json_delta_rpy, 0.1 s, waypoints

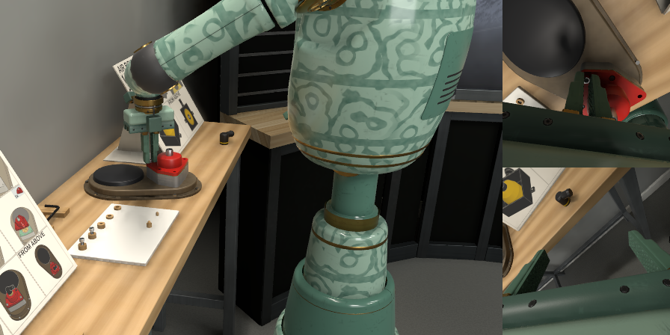R 324 -306 954, 73 29 -62, 4 -92 -39, 110. L 467 167 935, 0 0 -100, -47 -88 0, 9. Base. Camera -426 1113 1422, 50 -79 -37, -84 -55 4

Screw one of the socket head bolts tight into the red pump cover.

{"right": {"position": {"x": 0.4, "y": -0.1, "z": 0.1}}, "left": {"position": {"x": 1.0, "y": 0.9, "z": 0.5}, "rotation": {"roll": -0.1, "pitch": -0.4, "yaw": -27.4}, "grip": 0.00}, "base": {"forward": -0.1, "left": -0.4, "turn_left": 0.0}}
